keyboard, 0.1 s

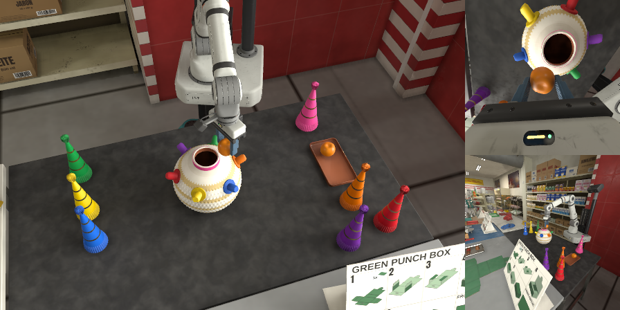R -3 1020 817, 0 100 0, -64 0 77, 50. Base. Camera 1290, 1 79 61, 100 -1 0

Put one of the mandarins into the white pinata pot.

> a17 f2 w1 x5
